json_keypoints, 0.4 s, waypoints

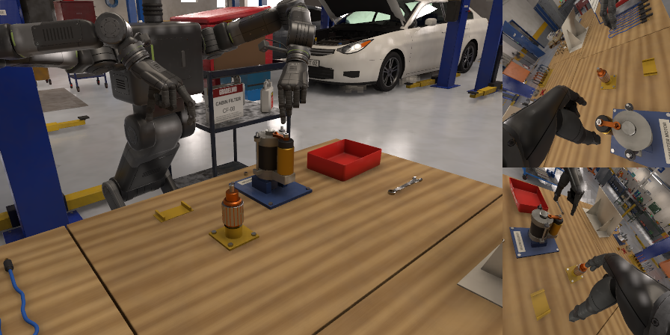R 403 -245 1081, 0 0 -100, 86 50 0, 93, tips 15 -7 124, 23 101 125, 6 101 126, -10 40 66, -21 39 60. L 531 43 1052, 0 0 -100, -46 89 0, 45, tips 15 -7 127, 15 -90 128, 7 -43 74, -10 -41 65, -22 -39 59. Base. Camera 1148 -737 1312, -64 66 -39, 72 69 -2
{"right": {"points": [403.9, -245.1, 1200.8, 354.5, -273.2, 1080.9, 452.5, -216.1, 1080.8], "thumb": [15.0, -7.2, 124.5], "index": [23.4, 101.2, 125.2], "middle": [6.0, 101.0, 125.6], "ring": [-9.8, 40.4, 66.1], "little": [-21.3, 39.1, 59.7]}, "left": {"points": [530.8, 43.0, 1171.8, 515.6, 71.5, 1051.8, 545.6, 14.0, 1051.9], "thumb": [15.0, -6.6, 127.0], "index": [14.6, -89.6, 127.7], "middle": [6.6, -43.5, 73.6], "ring": [-10.1, -40.5, 65.2], "little": [-21.6, -38.8, 59.0]}, "base": [0.0, 0.0, 0.000]}

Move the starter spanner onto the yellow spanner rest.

{"right": {"points": [403.9, -245.1, 1200.9, 354.6, -273.2, 1080.9, 452.4, -216.2, 1080.8], "thumb": [15.0, -7.6, 123.8], "index": [23.4, 101.4, 125.2], "middle": [6.0, 100.6, 125.6], "ring": [-10.1, 40.3, 66.6], "little": [-21.0, 39.1, 60.2]}, "left": {"points": [531.0, 43.1, 1171.6, 510.8, 81.1, 1051.6, 550.8, 4.4, 1051.7], "thumb": [14.8, 5.4, 124.2], "index": [15.3, -102.2, 124.9], "ring": [-10.2, -40.3, 65.3], "little": [-20.9, -38.9, 59.2]}, "base": [-0.2, 0.1, 0.000]}
